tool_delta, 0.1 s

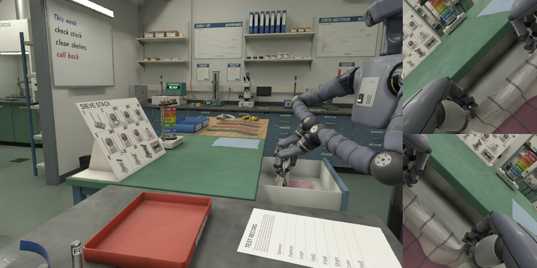R 399 363 1284, -10 99 1, -99 -10 6, 0, tips 13 44 121, 23 53 126, 4 55 125, -12 47 122, -28 49 109. L 350 363 1104, -9 99 5, 89 11 -45, 0, tips 16 -47 122, 23 -56 127, 5 -55 125, -12 -48 122, -28 -49 109. Base. Camera 1150, 0 18 98, 100 -1 0

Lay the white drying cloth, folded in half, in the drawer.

R501490510501500500500t506526487i496478490m501491496r500501500l500500500 L501511511499500500500t503474485i497524489m500509496r500499500l500500500 B500500500
